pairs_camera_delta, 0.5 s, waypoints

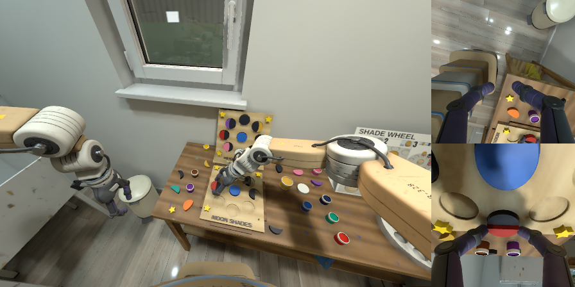R 0 189 652, -49 56 67, -20 68 -71, 43, tips 0 -31 146, 0 29 146. L -298 199 478, 0 73 69, -12 -68 72, 27, tips 0 22 146, 0 -21 147. Base. Camera 620, 0 -72 -69

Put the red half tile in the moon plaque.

R: position x=+0 y=+3 z=+4 grip=-14 thumb thumb_x=+0 thumb_y=+0 thumb_z=+0 index index_x=+0 index_y=-1 index_z=+0 | L: position x=+0 y=+0 z=+0 rotation rx=+0.0 ry=-0.1 rz=+0.1 grip=+1 thumb thumb_x=+0 thumb_y=+0 thumb_z=+0 index index_x=+0 index_y=-1 index_z=+1 | base forward=+0 left=+0 turn_left=+0.0
